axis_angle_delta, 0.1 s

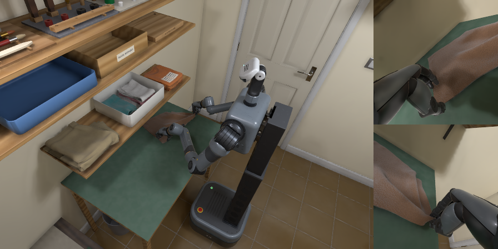R 483 -341 67, 5 -3 -100, 92 -39 6, 1, tips 16 32 123, 24 49 124, 6 49 125, -13 48 121. L 563 3 37, 5 -1 -100, -99 16 -5, 45, tips 17 -16 123, 26 -78 124, 6 -78 124, -15 -78 121. Base. Camera -58 998 1365, 29 -64 -71, -88 -47 7

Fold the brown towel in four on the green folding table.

right position: 0.0 0.0 0.0; gripper: 0.0; thumb: 0.5 3.3 -1.4; index: -0.2 -2.0 -1.0; middle: 0.0 -1.2 -0.7; ring: 0.0 0.0 0.0
left position: 0.1 -0.1 -0.5; gripper: 4.5; thumb: 0.0 0.0 0.0; index: 0.0 0.0 0.0; middle: 0.0 0.0 0.0; ring: 0.0 0.0 0.0
base: 0.0 0.0 0.0
